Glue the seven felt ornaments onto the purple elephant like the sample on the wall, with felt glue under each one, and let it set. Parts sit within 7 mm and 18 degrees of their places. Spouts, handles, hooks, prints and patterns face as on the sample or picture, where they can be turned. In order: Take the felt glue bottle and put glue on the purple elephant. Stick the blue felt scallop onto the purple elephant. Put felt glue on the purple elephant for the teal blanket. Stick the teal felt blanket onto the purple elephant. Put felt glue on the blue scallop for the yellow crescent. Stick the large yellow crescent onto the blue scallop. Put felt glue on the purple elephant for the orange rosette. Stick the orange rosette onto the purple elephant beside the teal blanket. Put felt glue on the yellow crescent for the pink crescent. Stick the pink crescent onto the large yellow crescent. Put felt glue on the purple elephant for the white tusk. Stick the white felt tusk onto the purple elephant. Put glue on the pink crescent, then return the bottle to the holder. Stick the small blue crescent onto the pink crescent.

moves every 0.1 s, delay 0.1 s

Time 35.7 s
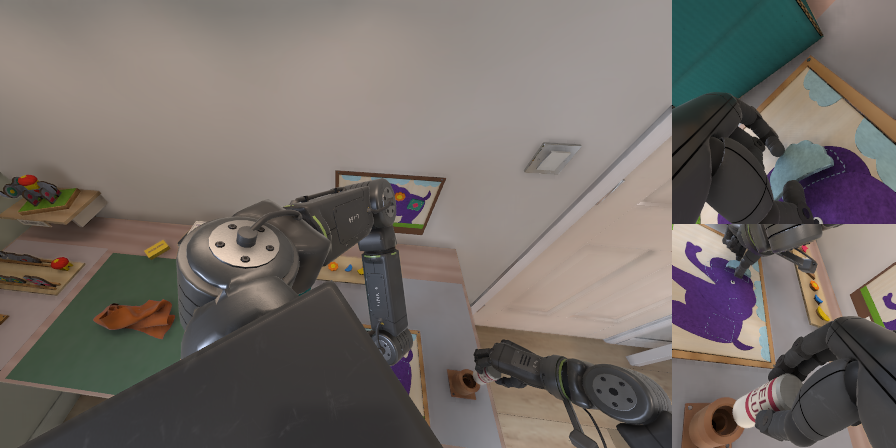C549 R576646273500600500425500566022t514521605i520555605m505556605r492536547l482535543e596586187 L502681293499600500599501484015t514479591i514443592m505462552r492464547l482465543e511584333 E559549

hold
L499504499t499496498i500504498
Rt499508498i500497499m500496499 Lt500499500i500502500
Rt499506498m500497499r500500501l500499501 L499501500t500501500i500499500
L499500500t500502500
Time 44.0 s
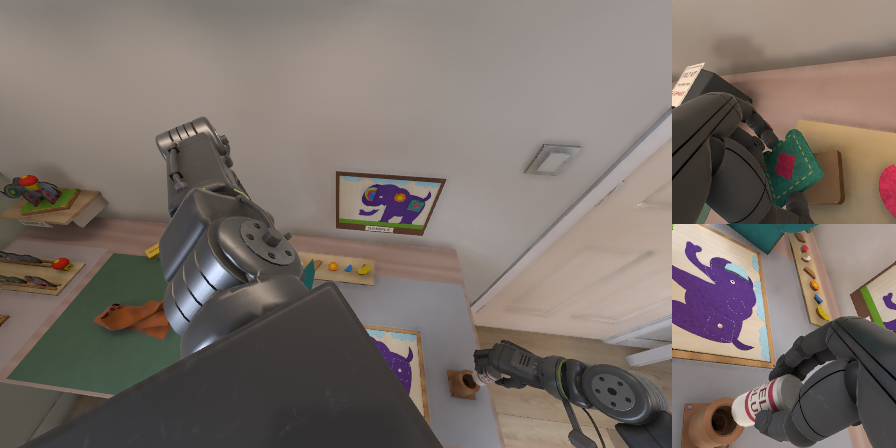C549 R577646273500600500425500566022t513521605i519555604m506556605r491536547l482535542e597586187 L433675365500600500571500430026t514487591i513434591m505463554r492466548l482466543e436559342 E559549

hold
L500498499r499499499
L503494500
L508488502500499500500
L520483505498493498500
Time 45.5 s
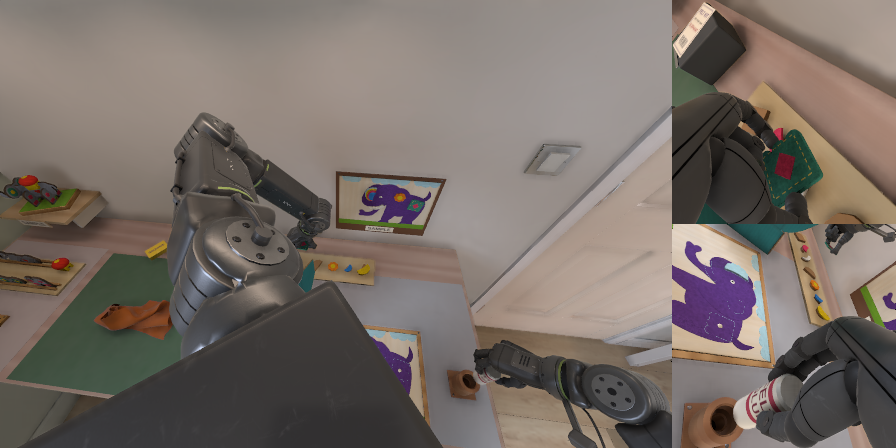C549 R577646273500600500425500566022t512521604i520555605m505556605r491536547l482535542e596586187 L472664366516599496595483474027t513487591i513434591m505462553r491464547l482465543e442560345 E559549

L561498467500474496500
L559499463500474497500e538517508
L557500458500474498500e540517507
Rt501509498i500497499 L554502454500474499500e543515506
L552503451500474499500e547512505
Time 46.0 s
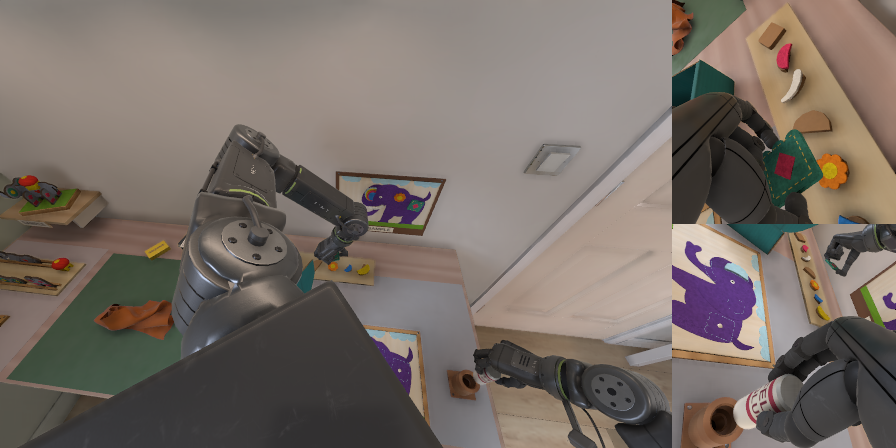C549 R576646273500600500425500566022t512521604i520555605m505556605r491536547l482535542e596586187 L496664354521598502597479509027t513487591i513434591m505462553r491464547l482465543e456567348 E559549

L548504449499474500500e549510503
L546505447499474501500e552507501
L542506445498474502500e550510498
L539507444498474503500
L536508442498473503500
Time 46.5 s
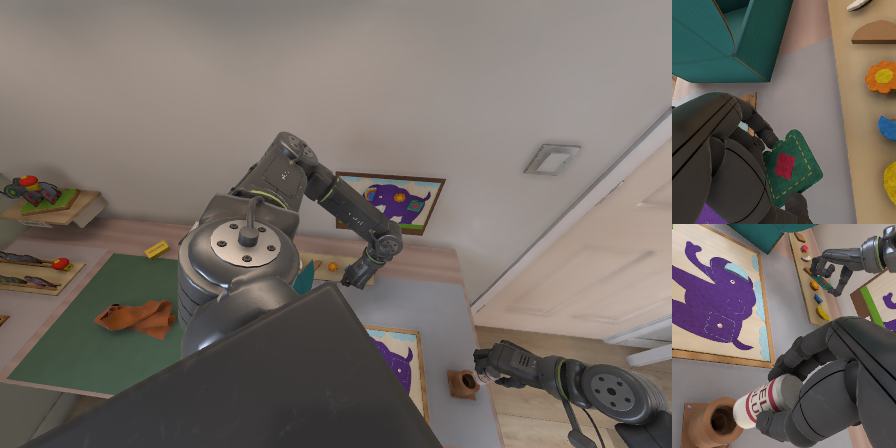C549 R576646273500600500425500566022t512521604i520555605m505556605r491536547l482535542e596586187 L514665337519598509589479539027t513487591i513434591m505462553r491464547l482465543e474571349 E559549

L534509441497473503500
L532511440496474504500
L529512440495474504500
L527514440494475504500
L524516441494474504500
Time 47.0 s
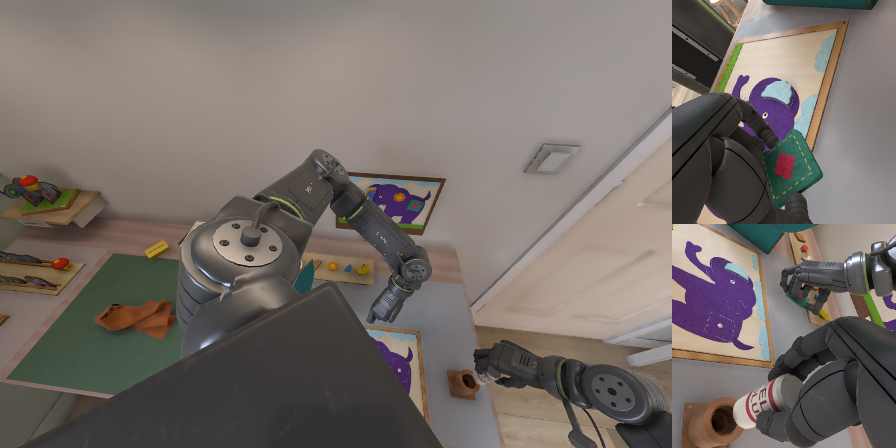C549 R576646273500600500425500566022t512521604i520555605m505556605r491536547l482535542e596586187 L529669312510599511568485571027t513487591i513434591m505462553r491464547l482465543e489579345 E559549

L521518442493475504500
L518521444492475503500
L515522451492478502500
L511522459493481502500
L507521471495487501500
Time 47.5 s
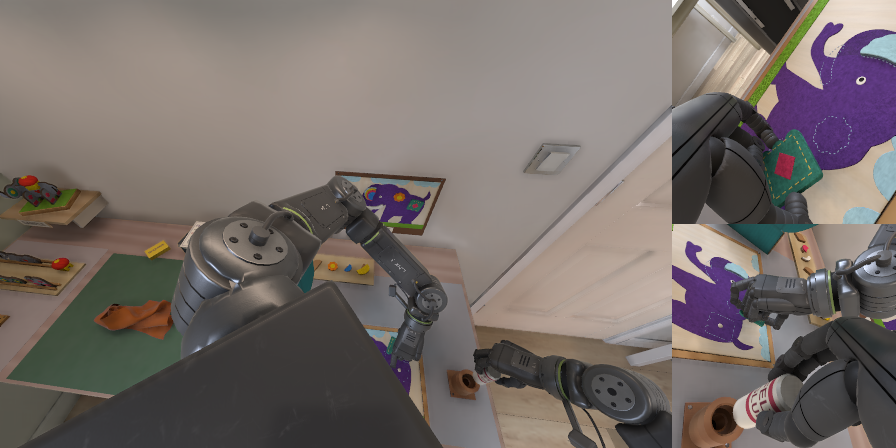C549 R576646273500600500425500566022t512521604i520555605m505556605r491536547l482535542e596586187 L537677290501600504541496591027t513487591i513434591m505462553r491464547l482465543e497589338 E559549

L504518480
Rt502509498i499496499 L501515488
L500512493
L499509497
Lt500497500i501504499
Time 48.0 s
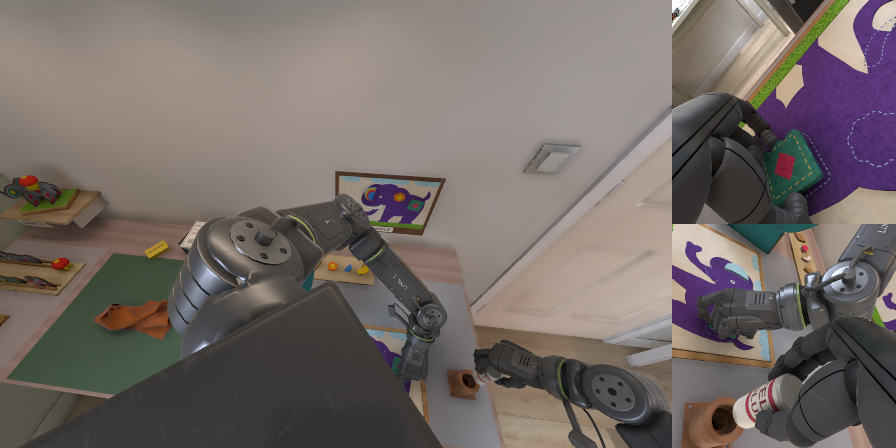C549 R576646273500600500425500566022t513521605i520555605m505556605r491536547l482535542e596586187 L539684281499600499531501595027t513487591i513434591m505462553r491464547l482465543e499596332 E559549

L500501499t500499500i500502500
L500499500t500501500i500499500
L500498500t498501500
L499497500t500502500i500498500
Lt500503501i500498500
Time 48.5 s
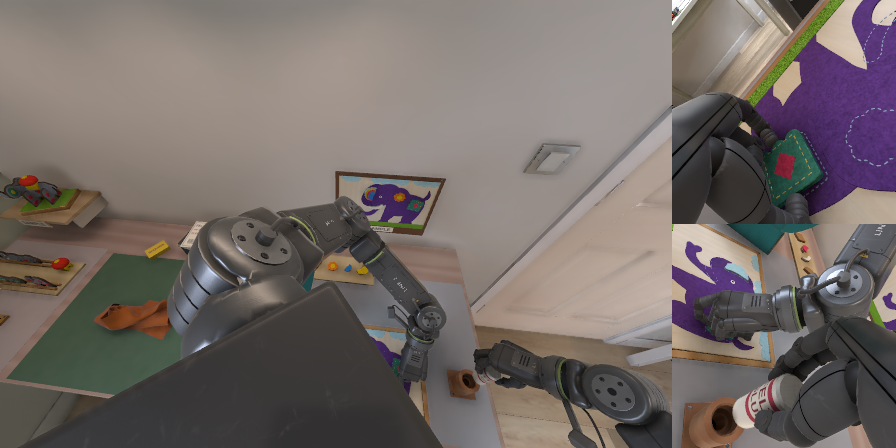C549 R576646273500600500425500566022t514521605i520555605m505556605r491536547l482535542e596586188 L540685281500600499531501595029t513488591i513432591m505462553r491464547l482465543e499596332 E559549

L499498499t500504502i499497502
Lt500502501m500501502r500500501l500500501
Li500499501m500501505r501503503l500501504
Rt499509498 Lr500501505
Lt500501500m500500505r500501503
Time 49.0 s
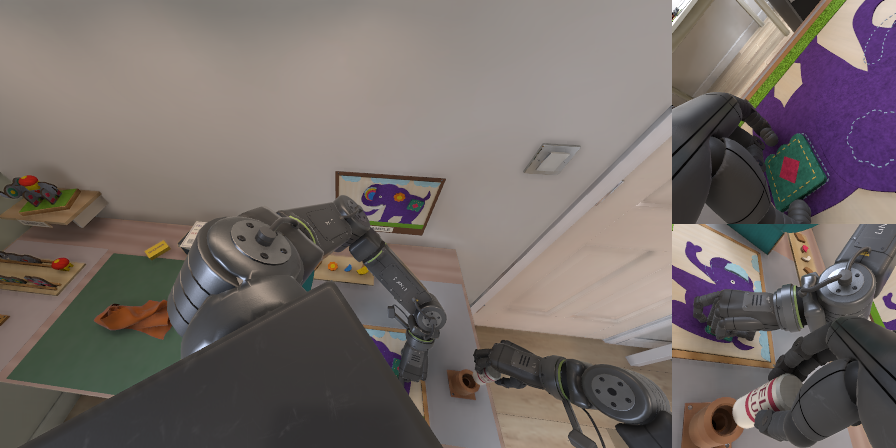C549 R576646273500600500425500566022t514521605i520555605m505556605r491536547l482535542e596586187 L539684281500600500531501595034t512492592i512429593m505463554r491465548l482465543e499596332 E559549

L499499500m500500504r500500502l501502503
L499494500m500500504r500500502l501501503
L499488502
L498479507500497500500r500500502
L496471514500493500500t501497499i500503499r500500503l500500501
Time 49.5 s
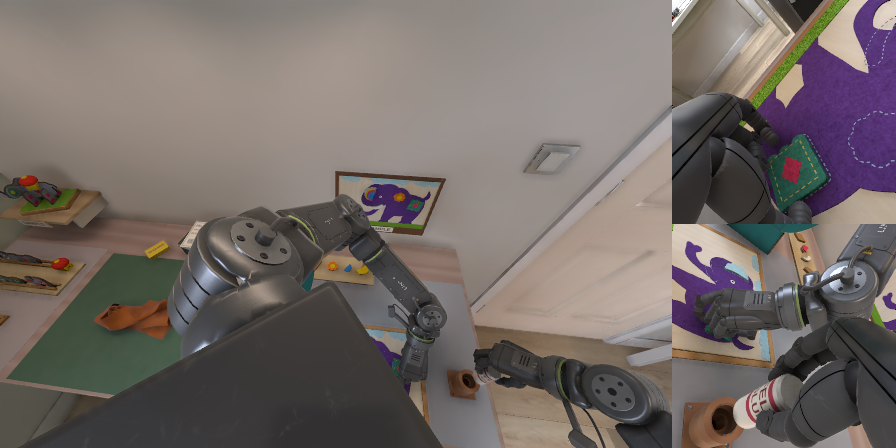C549 R576646273500600500425500566022t512521604i520555605m505556605r491536547l482535542e596586187 L539683281500600500531500595034t512493592i513429593m505463562r492466553l482468549e499595333 E559549

L493467526500486500500t501494499i500505499r500500502
R498499500 L490466537500481500500t501495499
R493499501 L488469547500477500500i500503499
R486498503 L486474552500476500500
R472498507 L486479555500475500500t500496499i501504499m500500499r500500499l500499499
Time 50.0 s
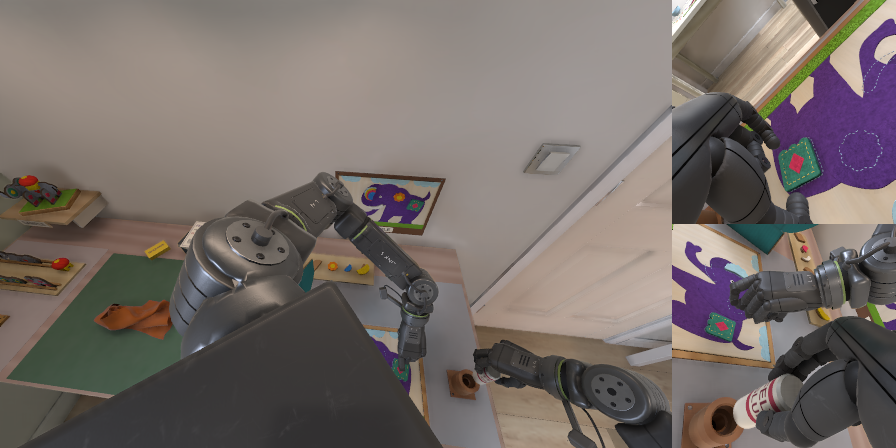C549 R576646273500600500425500566022t512521604i520555605m505556605r491536547l482535542e596586188 L537671292500600500513500599026t513487591i513434592m505463562r492466555l482468550e488587342 E559549

R459497512e498502515 L485484557500475500500t500500499i500501500m500501500r500499500l500499500
R446498516e496504522 L485487559500475500500t500497499i500503499m500500499r500500499l500500499
R438497518 L485490559500475500500t500501500i500499500m500500501r500500501l500500501
R432498519 L485493560500475500500
R430499519 L485496559500475500500
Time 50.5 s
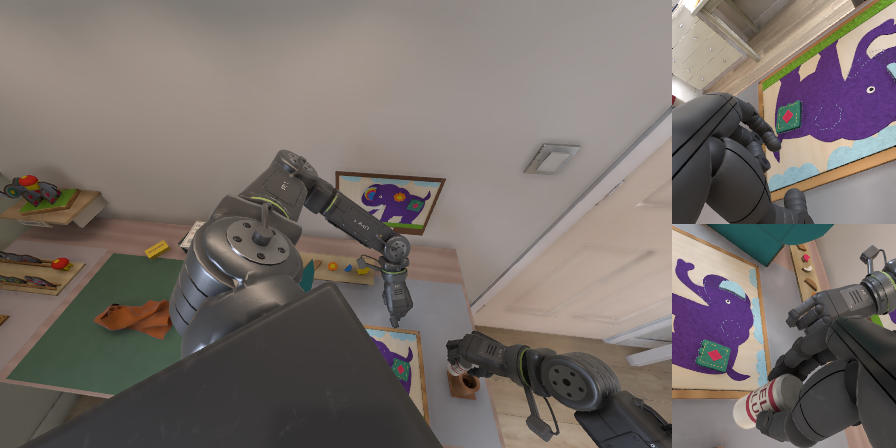C549 R561646278500600500425500566022t512521604i520555605m505556605r491536547l482535542e595587193 L532665314500600500479501598022t513485590i514437591m505463562r492466555l482467549e470578347 E559549

R430501519 L485499559501474500500
R431503519 L486501559501474500500
R431506520 L485504559501475500500
R431509519 L486507558501475500500
R432514519 L486512553500477500500
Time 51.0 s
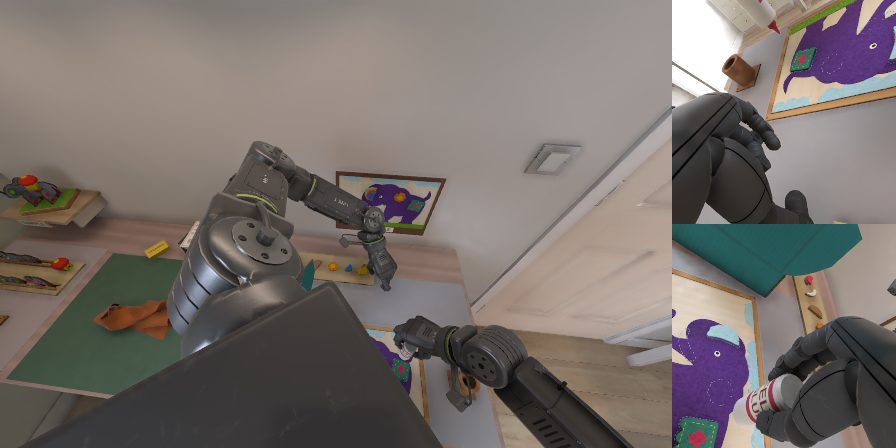C549 R536646285500600500425500566022t512521604i520555605m505556605r491536547l482535542e588593208 L527664335500600499450501587024t513486590i514436591m505463563r492466556l482467550e461574347 E559549

R435519518 L488515547500479500500
R442526516 L491516533501483500500
R451530513 L494515520501488500500
R465531508e462525508 L498510509501493500500
R478528505e467525499
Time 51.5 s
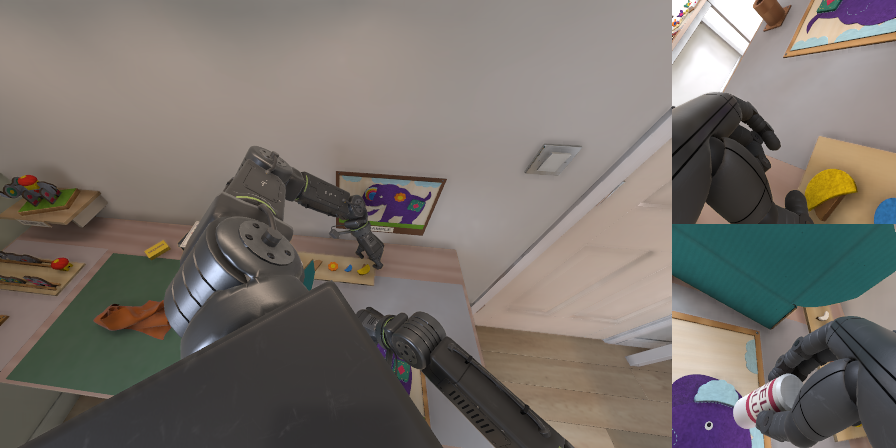C549 R510655293500600499425500566022t512521604i520555605m505556605r491536547l482535542e573602220 L522670355500600499426501568024t513486590i514436591m505463563r492466556l482467550e460576346 E559549

R489523501t501509498e474522493
R495517500e481516493
R498511499
hold
hold
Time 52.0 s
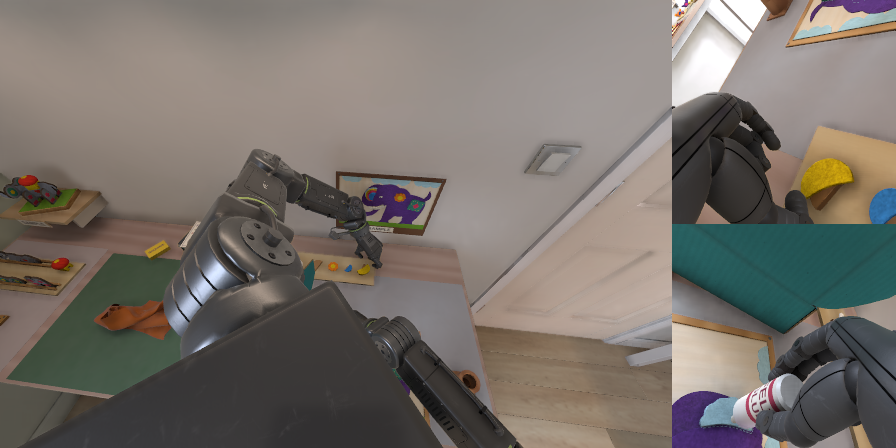C549 R504664295500600500425500566022t513521604i520555605m505556605r491536547l482535542e563610219 L522672356500600500424500565024t513486590i514436591m505463563r492466556l482467550e460577346 E559549

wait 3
L500499498
L500498498
hold
hold
L500499499
hold
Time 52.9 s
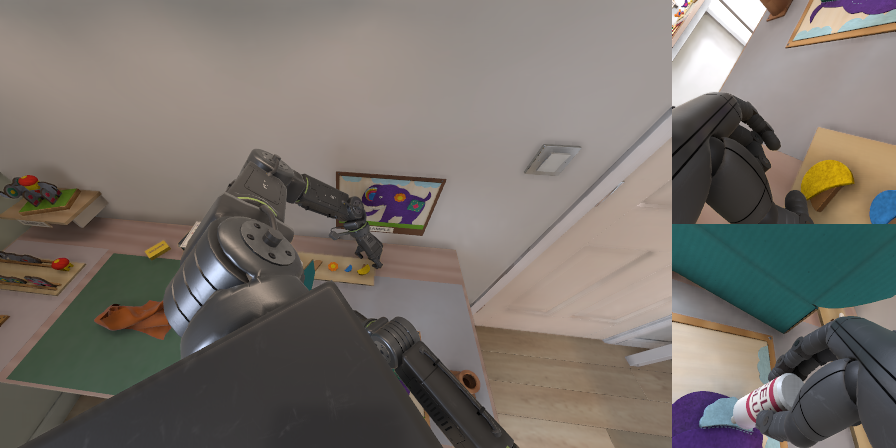C549 R504664295500600500425500566022t513521604i520555605m505556605r491536547l482535542e563611219 L522672356500600500424500565024t513486590i514436591m505463563r492466556l482467550e460577346 E559549

hold
R501495498 L499503497
R503488497e502501497 L498507496
R511476495e510498494 L497515495
R521466492 L497520495500499500500
R537462488 L497522495
R550464484 L499519497t500498500i500502500
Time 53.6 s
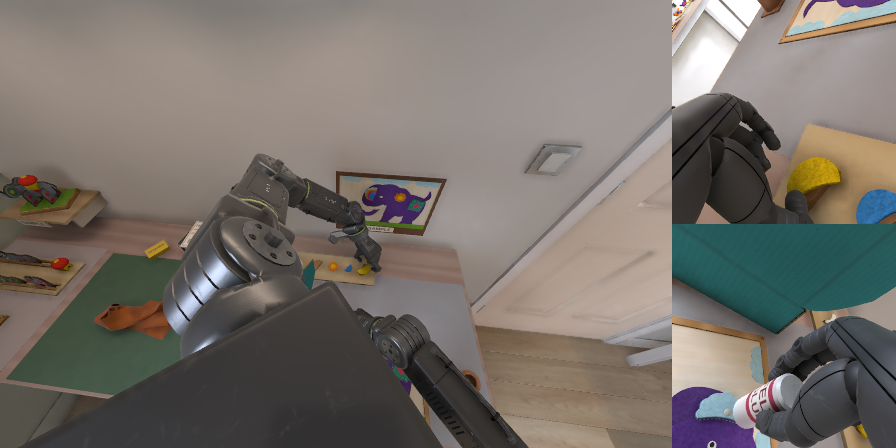C549 R508657294500600500425500566022t513521604i520555605m505556605r491536547l482535542e565610217 L522676355500600499424501565024t513486590i514436591m505463563r492466556l482467550e461580345 E559549

R561470480 L499516498t500496500i500504500
R567477478 L500512499t500496500i500504500
R570484477 Lt500497500i500504500
R571489477 Lt500498500i500504500
R571492477 Lt501497500i501504500
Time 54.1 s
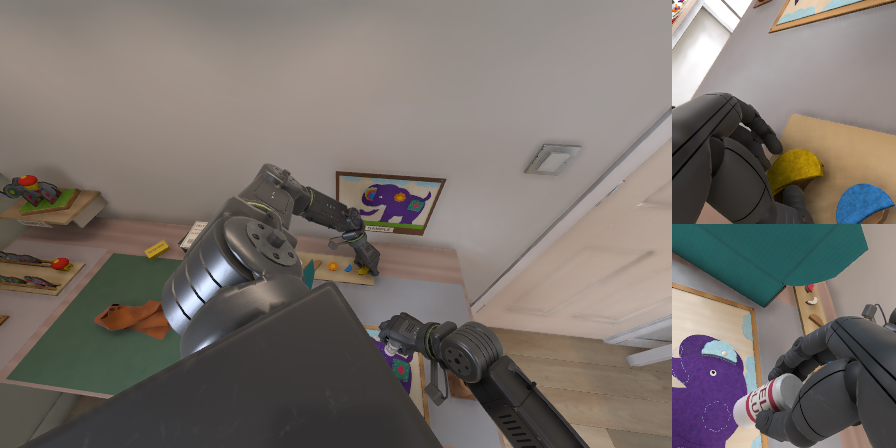C549 R532647286500600500425500566022t513521604i520555605m505556605r491536547l482535542e580603207 L521682354500600499424501565018t513482590i514441591m505463563r492466556l482467550e464584343 E559549

R572495477 Lt501497500i501504500
R572497477 Lt500502500i500504501
R572499476 Lt500500499i500501500
R568501477 Lt500496499i500502499m500500498r500500498l501500498
R562502479 Lt500494499i500503498m500500497
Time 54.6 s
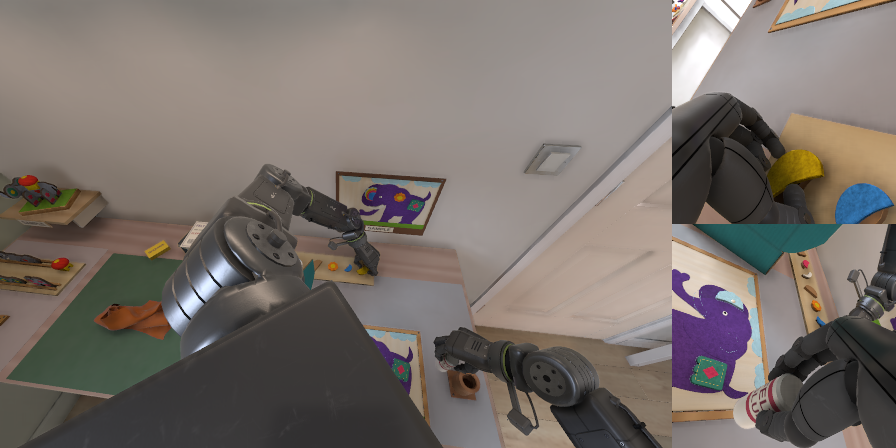C549 R560646278499600500425499566022t513521604i520555605m505556605r491536547l482535542e590596193 L521682355500600500424500565016t514482590i515444592m505463563r492466556l482467550e464585343 E559549

R549502484 Lr500500497
R535501488 Lt501495499i501505499m500500497l501500498
R519500493 L499496499i501506498r500500498
L499492499t500496499i501505499m500500497r500500498l500500498
R503499498 L499487499r500500498l500500498
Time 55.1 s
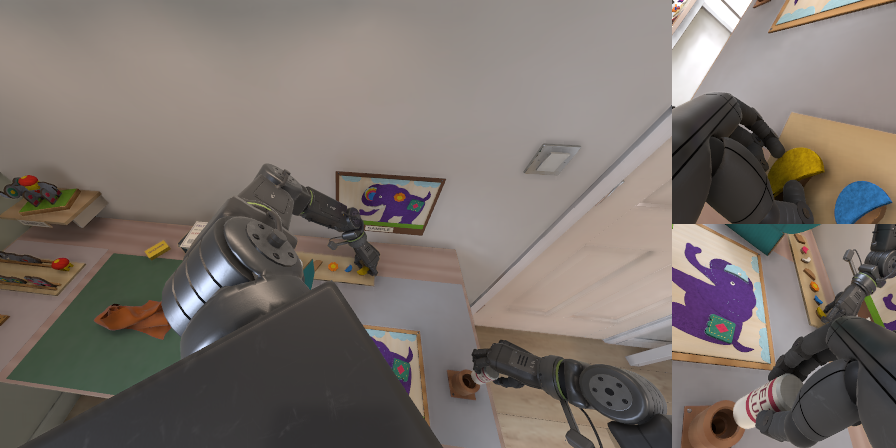C549 R576646273499600500425499566022t513521604i520555605m505556605r491536547l482535542e592593186 L521682355500600500424500565013t515479591i515445591m505463558r492466552l483467547e463584344 E559549

L500483499t499498499i500503499m500500497r500500498
L500481499m500500499r500499499l500499499
L500481498
L500486498m500500501
L499492498
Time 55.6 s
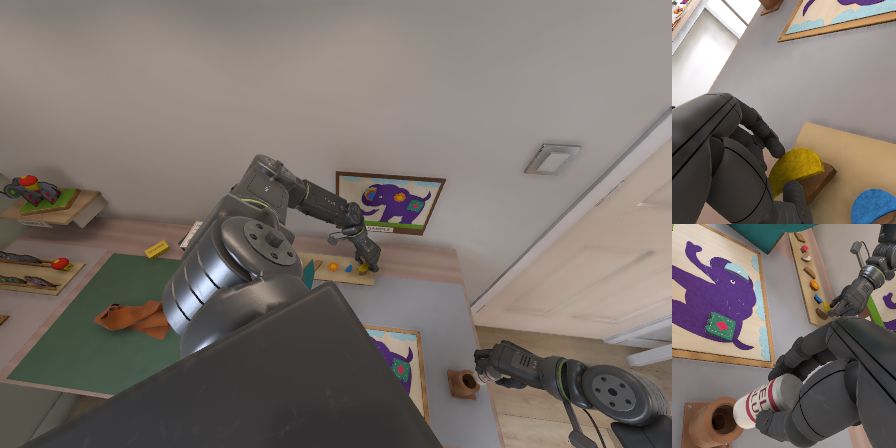C549 R577646273500600500425500566022t513521604i520555605m505556605r491536547l482535542e593592186 L521676355500600500424500565013t514479591i514444592m505463556r492466550l482466545e461580345 E559549

hold
hold
hold
L499494496
L499490494500502500500
L497488490500508500500
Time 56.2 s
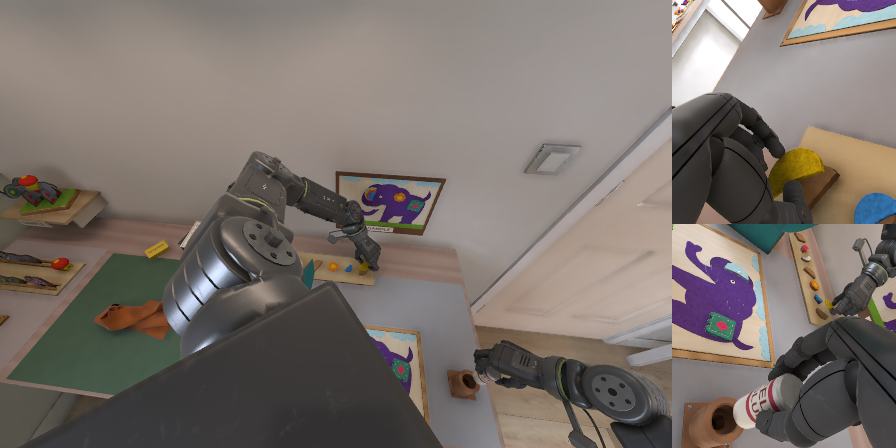C549 R576646273500600500425500566022t513521604i520555605m505556605r491536547l482535542e593592186 L521674354500600500424500565013t514479591i514444592m505463556r492466550l482466545e459579345 E559549

L496488488500514500500
L495490484500519500500
L495491481500523500500
L494492479500525500500
L494493479500526500500
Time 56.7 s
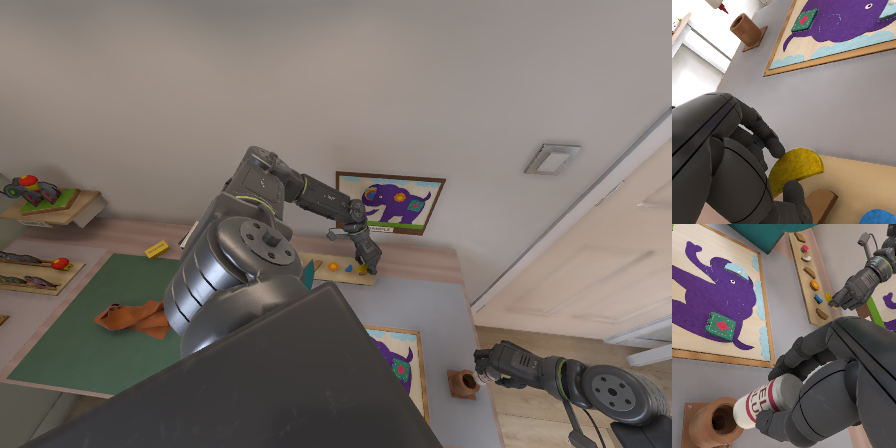C549 R577646273500600500425500566022t513521604i520555605m505556605r491536547l482535542e593592186 L519670349500600500439500579013t514479591i514444592m505463556r492466550l482466545e459576346 E559549

L493494478500526500500
L493495478500525500500
L493496478500525500500
L494497478500525500500
L494497478500526500500e511500502
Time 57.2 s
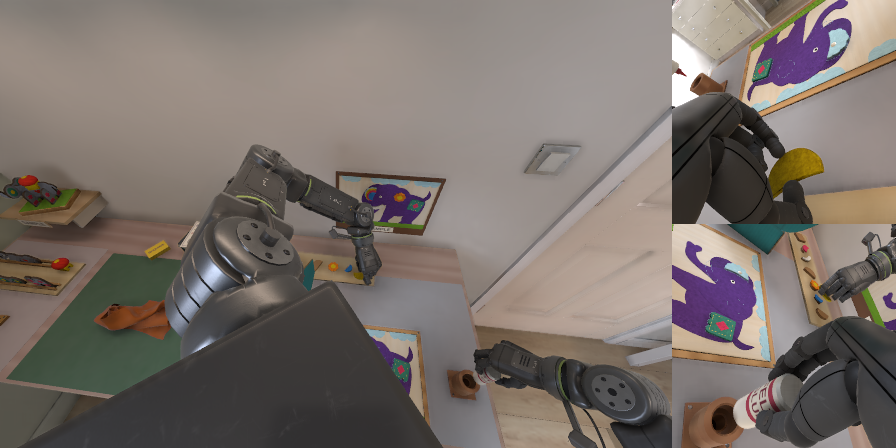C549 R576646273500600500425500566022t513521604i520555605m505556605r491536547l482535542e593592186 L517668341500600500470500595013t514479591i514444592m505463556r492466550l482466545e460575347 E559549

L494498478500526500500
L493498478500526501500
L493499477500526501500
L493499477500526500500
L493499477500525500500
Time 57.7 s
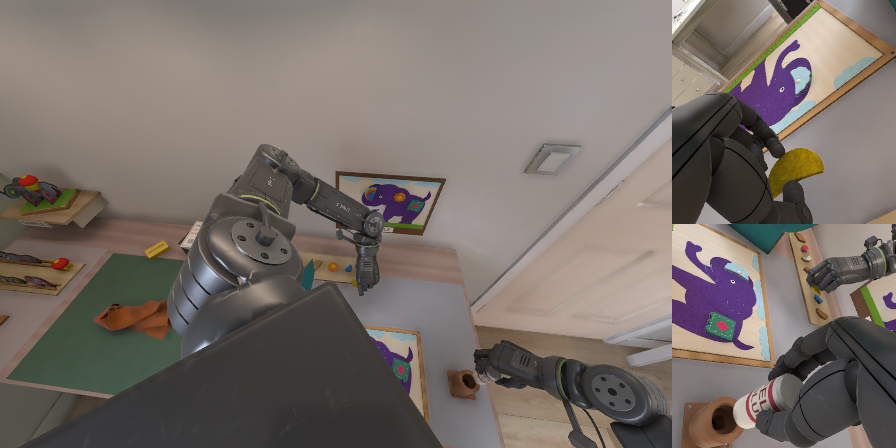C549 R576646273500600500425500566022t513521604i520555605m505556605r491536547l482535542e592592186 L514668333500600500505500600013t514479591i514444592m505463556r492466550l482466545e463576347 E559549

L493499478500525500500
L493500478500525500500
L493501477500526500500
L493501477500526500500
L494501477500526500500
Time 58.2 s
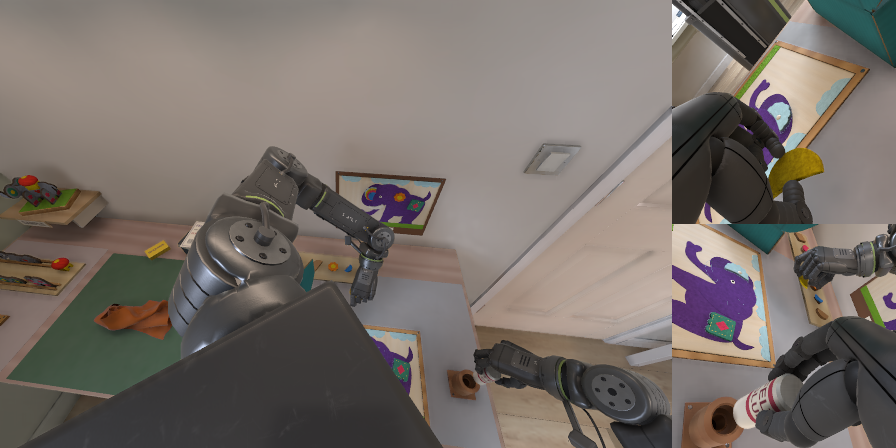C549 R576646273500600500425500566022t513521604i520555605m505556605r491536547l482535542e593592186 L512668324500600500539500592013t514479591i514444592m505463556r492466550l482466545e467577347 E559549

L494501477500525500500
L494502478500525500500e520502500
L494503478500525500500e525498501
L493503478501526501500e528496501
L493503478500526501500e530496500
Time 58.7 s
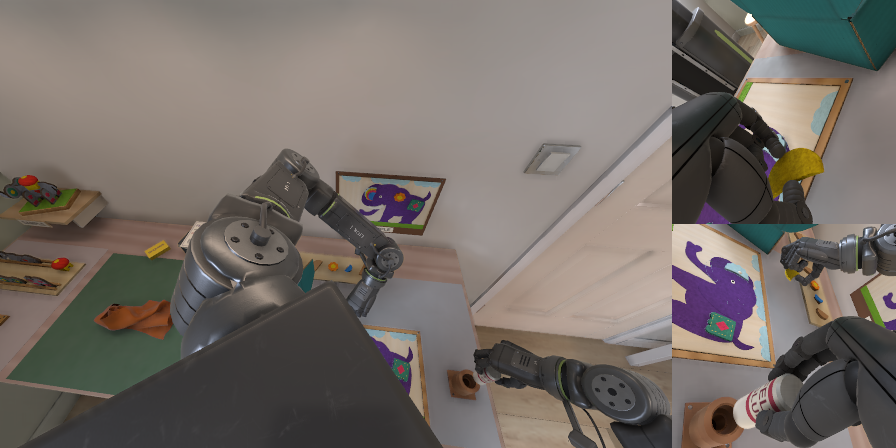C549 R576646273500600500425500566022t513521604i520555605m505556605r491536547l482535542e593592186 L510669316500600499568500573013t514479591i514444592m505463556r492465550l482466545e473578347 E559549

L493504478500526500500e530499498
L493505479500526500500e528501497
L493505479500525500500
L493506479500525500500
L494507479500525500500e530505492
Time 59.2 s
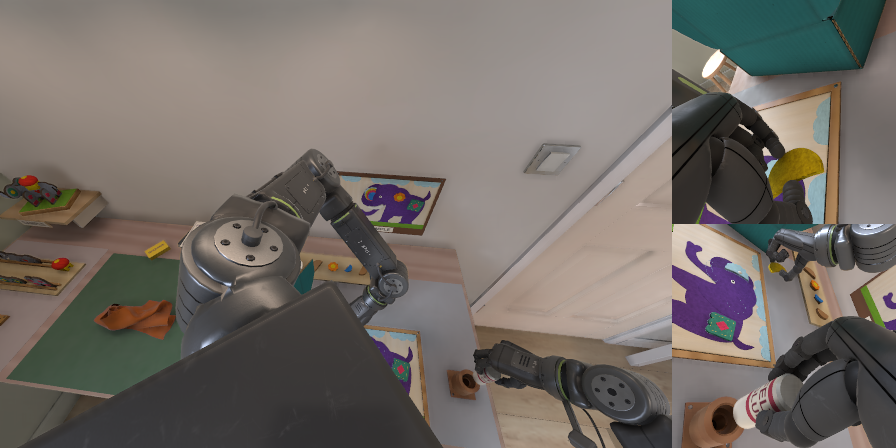C549 R576646273500600500425500566022t513521604i520555605m505556605r491536547l482535542e592592186 L507671308500600500589500545013t514479591i514444592m505463556r492465550l482466545e483578346 E559549

L493508479500526500500e533505490
L494509480501526500500
L494509481501526500500
L494511481500525500500
L494512483500525500500
